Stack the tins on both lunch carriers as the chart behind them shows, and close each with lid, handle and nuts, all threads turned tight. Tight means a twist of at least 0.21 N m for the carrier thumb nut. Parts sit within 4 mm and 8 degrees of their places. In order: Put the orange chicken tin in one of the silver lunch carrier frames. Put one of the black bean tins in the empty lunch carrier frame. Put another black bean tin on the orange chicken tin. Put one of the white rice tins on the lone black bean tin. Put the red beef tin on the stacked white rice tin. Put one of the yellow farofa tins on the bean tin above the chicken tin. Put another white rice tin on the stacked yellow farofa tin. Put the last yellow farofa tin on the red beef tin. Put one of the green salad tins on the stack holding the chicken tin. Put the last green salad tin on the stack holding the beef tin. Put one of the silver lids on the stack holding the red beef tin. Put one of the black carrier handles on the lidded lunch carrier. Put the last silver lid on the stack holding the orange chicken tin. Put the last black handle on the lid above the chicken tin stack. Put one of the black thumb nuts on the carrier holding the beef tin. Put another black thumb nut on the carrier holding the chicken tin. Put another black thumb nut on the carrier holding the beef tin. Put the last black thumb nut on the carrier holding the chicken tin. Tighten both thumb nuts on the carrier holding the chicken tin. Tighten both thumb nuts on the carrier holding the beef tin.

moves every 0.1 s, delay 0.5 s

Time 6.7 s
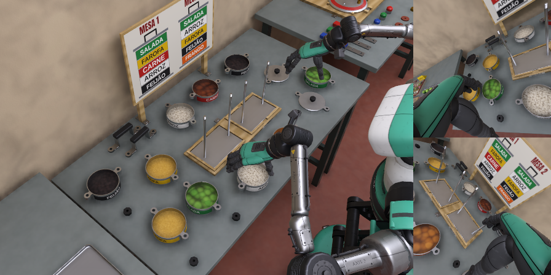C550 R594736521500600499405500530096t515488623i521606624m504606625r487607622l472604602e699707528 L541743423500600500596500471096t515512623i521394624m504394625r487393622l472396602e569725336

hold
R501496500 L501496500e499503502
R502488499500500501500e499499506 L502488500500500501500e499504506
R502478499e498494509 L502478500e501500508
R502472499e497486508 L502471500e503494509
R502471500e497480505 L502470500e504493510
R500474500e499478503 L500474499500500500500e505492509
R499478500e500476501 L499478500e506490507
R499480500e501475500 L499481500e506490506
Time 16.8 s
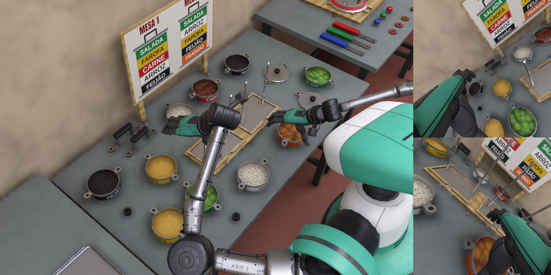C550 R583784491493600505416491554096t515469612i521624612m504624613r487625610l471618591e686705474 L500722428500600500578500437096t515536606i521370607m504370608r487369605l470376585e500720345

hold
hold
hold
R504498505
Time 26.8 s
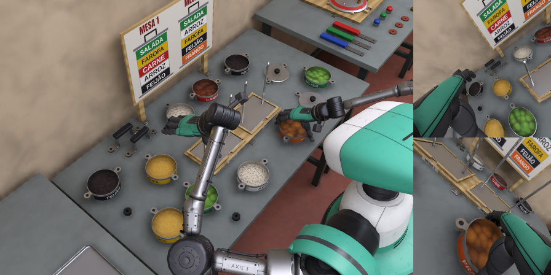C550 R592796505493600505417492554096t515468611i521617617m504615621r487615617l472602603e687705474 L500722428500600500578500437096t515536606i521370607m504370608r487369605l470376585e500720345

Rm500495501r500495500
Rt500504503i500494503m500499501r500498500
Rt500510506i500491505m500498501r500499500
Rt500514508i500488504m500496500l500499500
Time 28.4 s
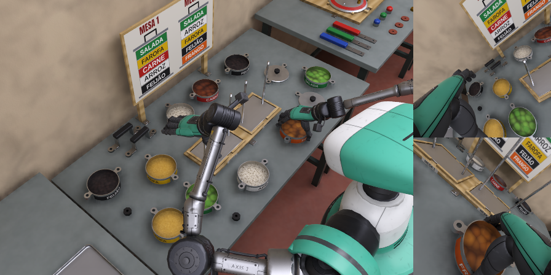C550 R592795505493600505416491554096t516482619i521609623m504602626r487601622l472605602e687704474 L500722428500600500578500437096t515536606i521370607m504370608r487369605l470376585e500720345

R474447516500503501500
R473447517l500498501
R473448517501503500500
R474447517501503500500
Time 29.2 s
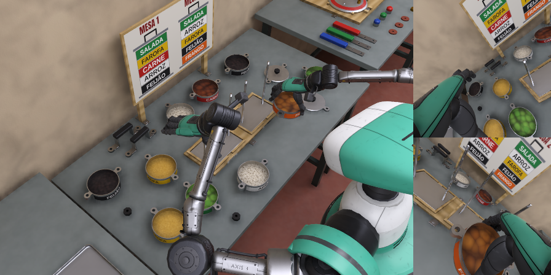C550 R580764513493600505419491557096t515479618i521603625m504598626r487599622l472605601e686704474 L500722429500600500578500437096t515536606i521370607m504370608r487369605l470376585e500721345

R465465520501503500500
R468476519501503500500
R475488515
R486499510
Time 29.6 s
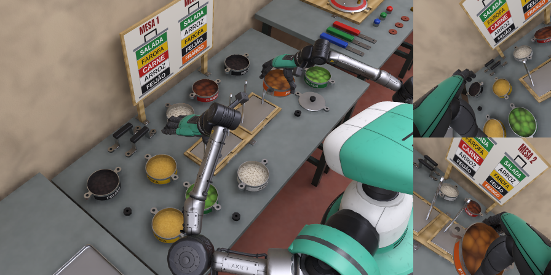C550 R569744520492600505421491561096t515479618i521603625m504598626r487598622l472606601e673725481 L500722429500600500578500437096t515536606i521370607m504370608r487369605l470376585e500721345

R494505505501501500500
R499506501
R500504500
hold
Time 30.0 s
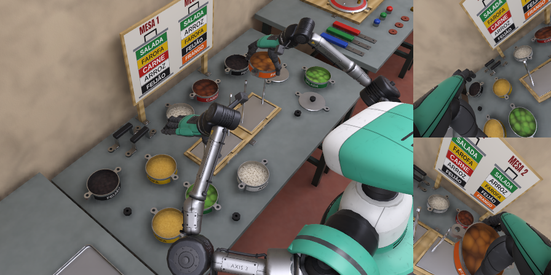C550 R555731528493600505423492563096t515479618i522603625m504598626r487598622l472606601e649729487 L500722429500600500578500437096t515536606i521370607m504370608r487369605l470376585e500721345

hold
hold
hold
Rt500507502i498491502m500495500r500499500
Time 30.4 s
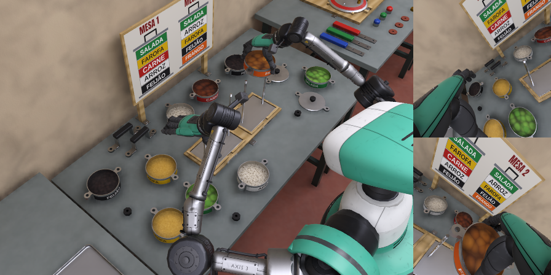C550 R552733530493600505423491564096t515479618i522603625m504598626r487598622l472606601e644729487 L500722429500600500578500437096t515536606i521370607m504370608r487369605l470376585e500721345

R501499499
hold
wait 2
R500500499
R499502498500500499500
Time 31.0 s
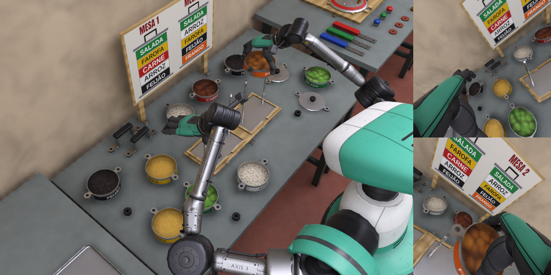C550 R552733530493600506424491564096t515479618i521604625m504598626r487598622l472606601e645729487 L500722429500600500578500437096t515536606i521370607m504370608r487369605l470376585e500721345

R498504498
R498505499500501499500
R498505499500501499500
R498505499500501498500
R498505499t498507503i500491503m501496500r500499500
R499504499
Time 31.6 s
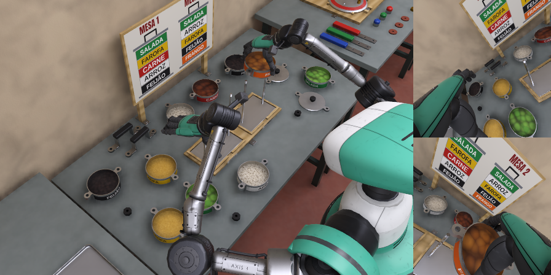C550 R553734530493600506424491564096t516479618i520604625m504598626r487597622l472606601e645729487 L500722429500600500578500437096t515536606i521370607m504370608r487369605l470376585e500721345

R500504499
R501504500
R501504500
R500504500
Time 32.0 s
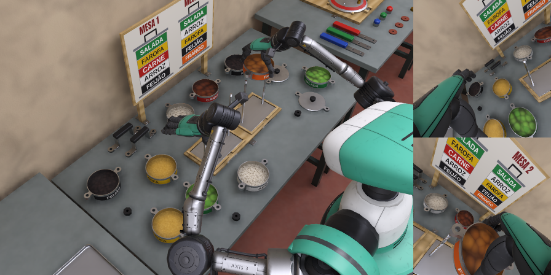C550 R552736529495600506424493565096t516479618i520604625m504598626r487597622l472606601e644730487 L500722429500600500578500437096t515536606i521370607m504370608r487369605l470376585e500721345

R500504499
R500505499t498507502i499490503m500494501r500498500
R500504499
R500504500
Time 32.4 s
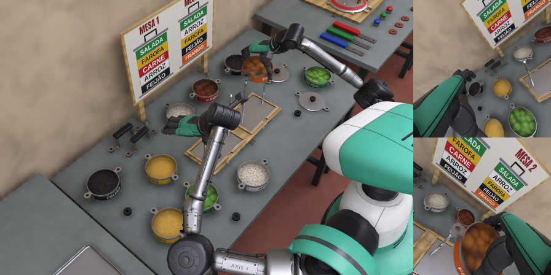C550 R551739529496600506424493565096t515480619i521604625m504599626r487597622l472606601e644730487 L500722429500600500578500437096t515536606i521370607m504370608r487369605l470376585e500721345

R501504500
R501505500
R500503499m500494500r500497500
hold
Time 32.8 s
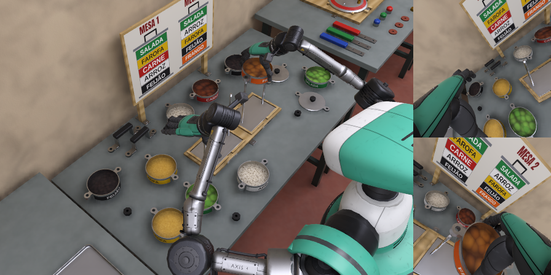C550 R551741529496600506424493565096t515480619i521604625m504599626r487597622l472606601e645731487 L500722429500600500578500437096t515536606i521370607m504370608r487369605l470376585e500721345

hold
R500499500
hold
R501500500
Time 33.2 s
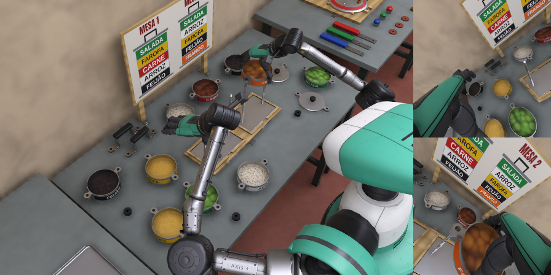C550 R551743529496600506424493565096t515480618i521604625m504599627r487597622l472606601e646732486 L500722429500600500578500437096t515536606i521370607m504370608r487369605l470376585e500721345

R501507499
R501517499
R500531499499500499500i500491503r501498501
R500540499e507515494
R500546499
R500546500
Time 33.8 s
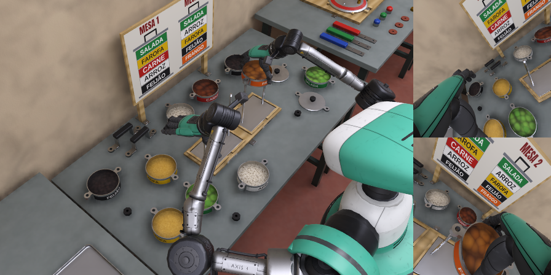C550 R551744529496600506424493565096t515480618i521604625m504599627r487596622l472606601e646732486 L500722429500600500578500437096t515536606i521370607m504370608r487369605l470376585e500721345

R500546500
R500545500
R500544499
R501542500
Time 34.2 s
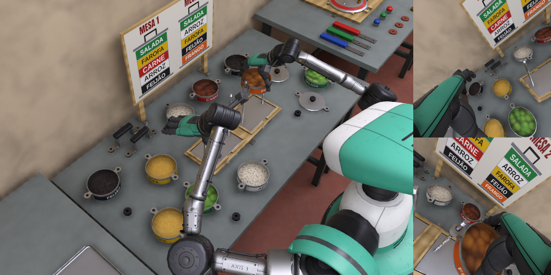C550 R551755529496600505424494565096t515480618i521603625m504599627r488596622l472606601e648735485 L500722429500600500578500437096t515536606i521370607m504370608r487369605l470376585e500721345

R500533499
R500522500
R500512499i499493502r500498500
R500507500
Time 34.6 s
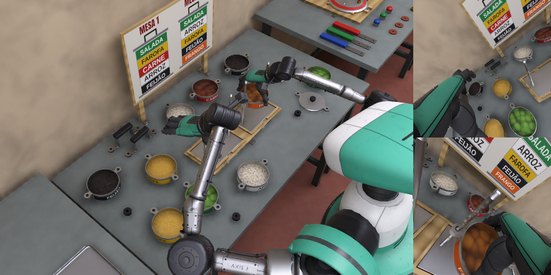C550 R551771529497600505424494565096t515480618i521603625m504599627r488596622l472606601e651741483 L500722429500600500578500437096t515536606i521370607m504370608r487369605l470376585e500721345

R500503500
hold
hold
Rt500504502i500496501m500497500r500499500
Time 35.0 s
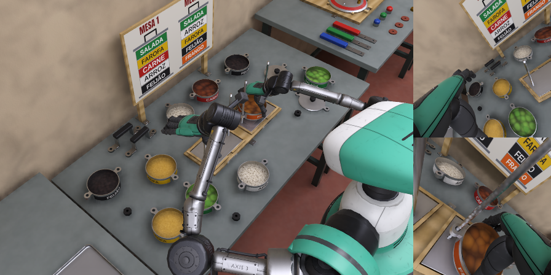C550 R551788529497600505424494565096t515480618i521603625m504599627r488596622l472606601e652745481 L500722429500600500578500437096t515536606i521370607m504370608r487369605l470376585e500721345

Rt501500500i499500500m500499500r500499500
Rt500499499i500501500m500501500r500501500l500501499
Rt497499499i500501500m500502500r500502500l500502499
Rt500498499i500502499m500503500r500503500l500503498
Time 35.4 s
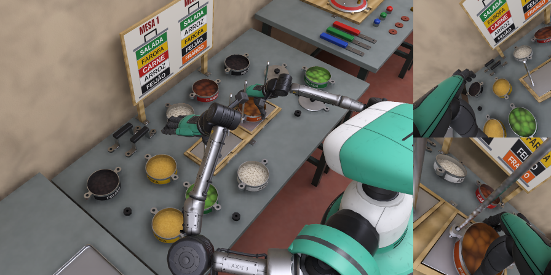C550 R551790529496600505424494565096t515480618i521604625m504599627r488597622l472606601e652745480 L500722428500600500578500437096t515536606i521370607m504370608r487369605l470376585e500721345

Rt500498499i500503499m500503500r500503500l500503498
Rt500492495i500514492m500514494r500513497l500508494
Rt499487487i500515490m500518490r500521490l499510492
Rt497490488i500513491m500514491l499509492
Rt499495492i500509493m501511493
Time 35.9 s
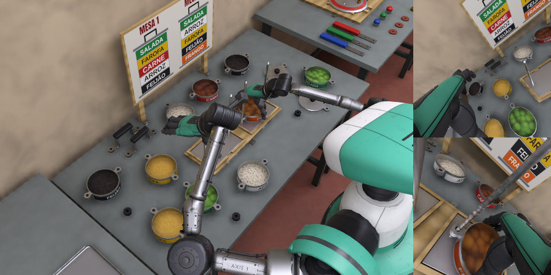C550 R551790529497600505424494565096t515478617i521606624m504601626r487598622l472608600e652745480 L500722428500600500578500437096t515536606i521370607m504370608r487369605l470376585e500721345

Rt500498496i500503497m501506496r500507495
Ri500500499r500505497
Rt502498497
hold
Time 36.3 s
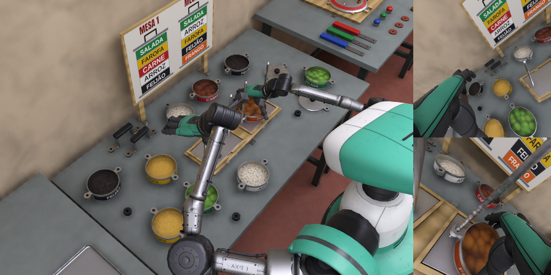C550 R551790529497600505424494565096t515466609i521619617m503616619r487615616l471617592e652745480 L500722428500600500578500437096t515536606i521370607m504370608r487369605l470376585e500721345

R500495500t503498497
R500485500
R500468500t502499499
R500451499t501501502e499489506
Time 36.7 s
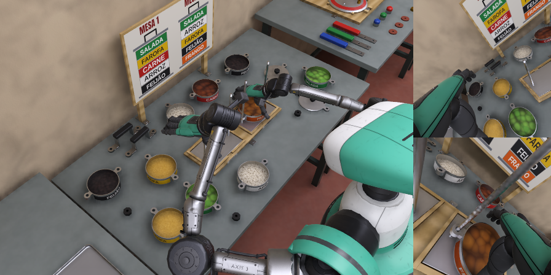C550 R551790529497600505424494565096t513464606i521624613m504624614r487624610l471620589e652745480 L500722428500600500578500437096t515536606i521370607m504370608r487369605l470376585e500721345

R500438499t501502504e496486507
R501433499t500504505
R501432500
R500433500500500500500t500503503
R500436500t500501501
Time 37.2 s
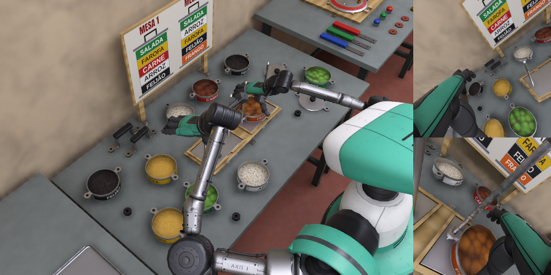C550 R551784529497600505424494565096t514464606i521624612m504624614r487625610l471620589e652743481 L500722429500600500578500437096t515536606i521370607m504370608r487369605l470376585e500721345

R500442500
R500454500
R500468500
R501483500
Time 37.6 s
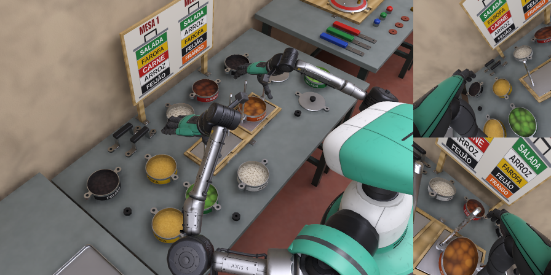C550 R552759529496600505424494565096t515468611i521624612m504624614r487625610l471620589e649737485 L500721428500600500578500437096t515536606i521370607m504370608r487369605l470376585e500721345

R500493500
hold
hold
hold
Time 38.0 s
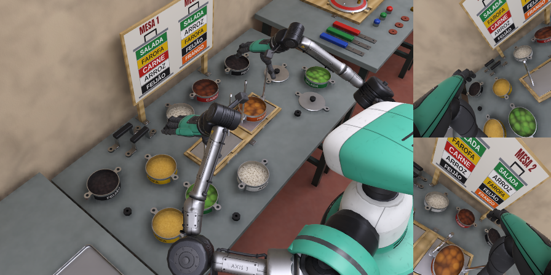C550 R551736529496600505424494565096t515469612i521624612m504624614r487625610l471620589e643729487 L500722428500600500578500437096t515536606i521370607m504370608r487369605l470376585e500721345

hold
hold
B502495500
B507486500
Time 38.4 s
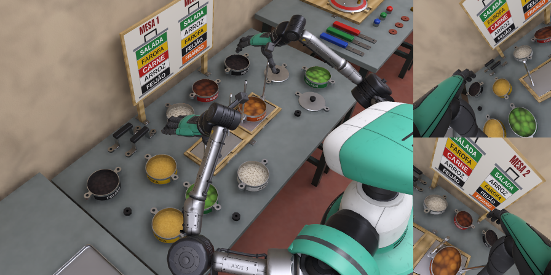C550 R551731529496600505424494565096t515469612i521624612m504624614r487625610l471620589e642727488 L500722428500600500578500437096t515536606i521370607m504370608r487369605l470376585e500721345

B513475500
B518465500
B522456500
B526448500
B529442499
R501500500 B531438499
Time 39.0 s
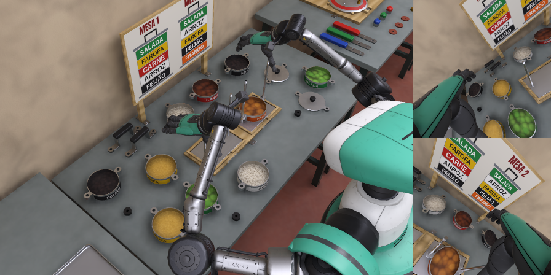C550 R552730531496600506424494565096t515469612i521624612m504624614r487625610l471620589e642727490 L500721430500600501578501437096t515536606i521370607m504370608r487369605l470376585e501721347

B532436500
B532435500
B531437500
B530440499
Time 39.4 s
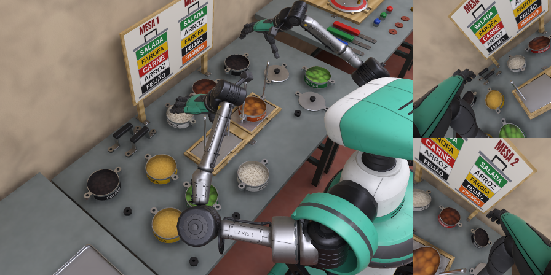C550 R557731552496600505424494565096t515469612i521624612m504624614r487625610l471620589e646727508 L505722452500600500578500437096t515536606i521370607m504370608r487369605l470376585e505721365

B528445500
B525451500
B520460500
B515469499
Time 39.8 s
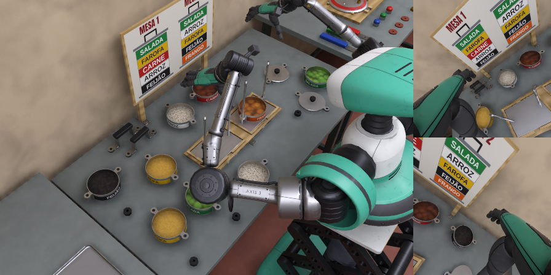C550 R564731581496600505424494565096t515469612i521624612m504624614r487625610l471620589e653727536 L512722480500600500578500437096t515536606i521370607m504370608r487369605l470376585e511721393

B510479500
B505490500
hold
R499498497
